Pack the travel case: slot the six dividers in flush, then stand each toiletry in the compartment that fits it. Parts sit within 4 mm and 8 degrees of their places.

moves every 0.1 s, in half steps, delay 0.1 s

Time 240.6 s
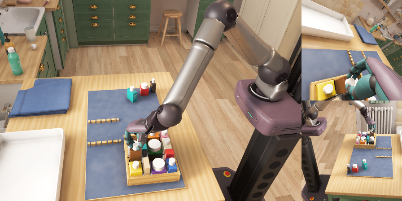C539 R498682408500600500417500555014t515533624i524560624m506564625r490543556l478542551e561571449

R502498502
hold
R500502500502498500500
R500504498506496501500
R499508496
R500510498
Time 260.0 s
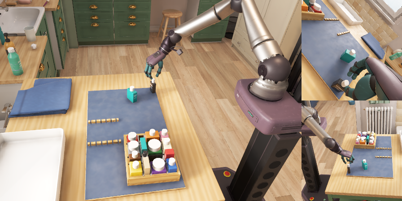C539 R516689539500600500412500453024t515527624i524567625m506567625r490540566l479539560e606583535

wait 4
R501498496
R501498494
hold
hold
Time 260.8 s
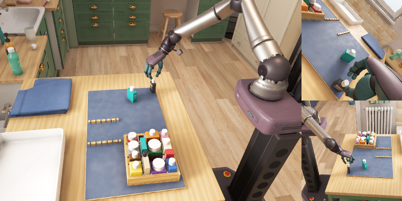C539 R516689538500600500412500453024t515527624i524567625m506567625r490540566l479539560e606583535

hold
R502504498500498500500
R502512498500496500500
R500524498
R500530498
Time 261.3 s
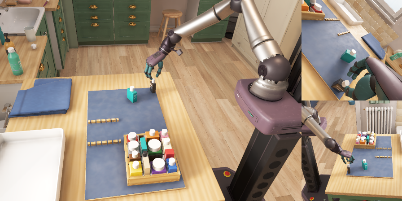C539 R516689538500600500412500452024t515527624i524567625m506567625r490540566l479539560e606584536

R502526498
R502520498t500503500i500495500m500495500
R502510498
R502506498i500495500m500495500
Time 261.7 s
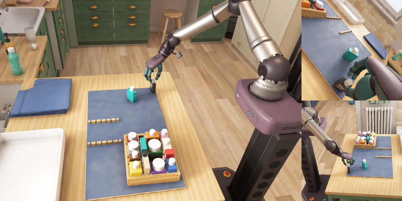C539 R516694538500600500413500451021t515529624i524565625m506564625r490540566l479539560e605587537

Rt500503500i500495500m500495500
Ri500495500m500495500
Rt500503500i500495500m500495500
Rt500501501i500495500m501500500
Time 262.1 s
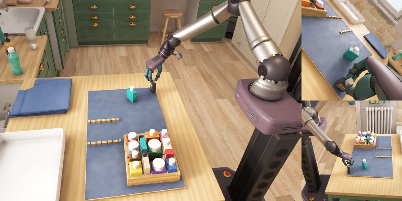C539 R516695538500600500413500451013t515531624i524559625m506559625r490540566l479539560e605588537

Rt500499500i500494500m500501500
Rt500506499i499497499m500497499
R502498498t501513496i498496498m499493498r500500497l500500497
R502490498t501510497i499499498m500495498
